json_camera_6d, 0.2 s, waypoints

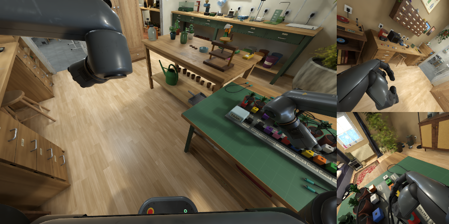R 603 127 474, 84 29 46, -4 87 -49, 0, tips 15 38 107, 24 48 107, 6 44 67, -13 41 60. L -254 -150 386, -21 -39 90, 90 -43 3, 5, tips 17 -31 108, 25 -61 109, 6 -44 75, -13 -40 66. Base. Head -1 47. Camera 527, 0 -68 -74
{"right": {"position": [0.603, 0.127, 0.474], "rotation": [0.544, -0.392, -0.742, -0.037, 0.872, -0.488], "gripper": 0.000, "thumb": [0.015, 0.038, 0.107], "index": [0.024, 0.048, 0.107], "middle": [0.006, 0.044, 0.067], "ring": [-0.013, 0.041, 0.060]}, "left": {"position": [-0.254, -0.150, 0.386], "rotation": [-0.374, -0.815, -0.443, 0.903, -0.429, 0.026], "gripper": 0.005, "thumb": [0.017, -0.031, 0.108], "index": [0.025, -0.061, 0.109], "middle": [0.006, -0.044, 0.075], "ring": [-0.013, -0.040, 0.066]}, "base": [0.000, 0.000, 0.000], "head": [-0.026, 0.828]}

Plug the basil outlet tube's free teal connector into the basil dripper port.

{"right": {"position": [0.604, 0.130, 0.477], "rotation": [0.536, -0.399, -0.744, -0.032, 0.871, -0.490], "gripper": 0.000, "thumb": [0.018, 0.036, 0.108], "index": [0.025, 0.057, 0.108], "middle": [0.006, 0.044, 0.075], "ring": [-0.013, 0.040, 0.067]}, "left": {"position": [-0.253, -0.150, 0.386], "rotation": [-0.374, -0.814, -0.444, 0.903, -0.429, 0.026], "gripper": 0.004, "thumb": [0.017, -0.032, 0.107], "index": [0.026, -0.061, 0.109], "middle": [0.006, -0.044, 0.075], "ring": [-0.013, -0.040, 0.065]}, "base": [0.000, 0.000, 0.000], "head": [-0.026, 0.828]}
